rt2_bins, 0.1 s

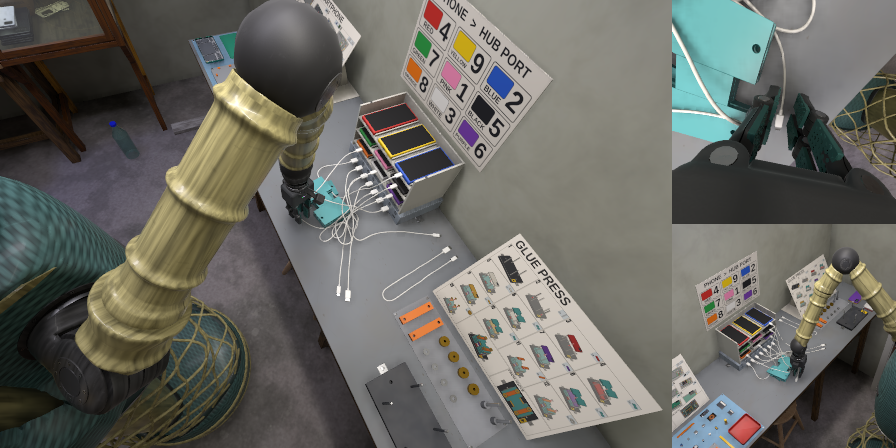R 602 -168 39, -1 -6 -100, -98 17 0, 21. Base. Camera 191 -501 943, 44 21 -87, 59 -80 10

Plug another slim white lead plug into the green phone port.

0 128 128 128 128 128 128 207 128 128 128
